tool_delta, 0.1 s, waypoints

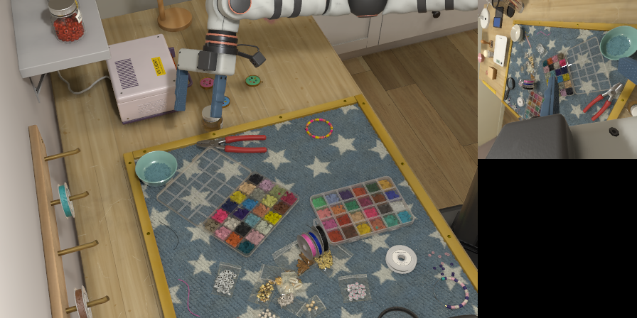R -82 877 884, -14 75 -65, -74 36 57, 96. Camera 1089, -3 76 65, 100 4 0

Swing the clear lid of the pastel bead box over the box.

R489507514500500500500
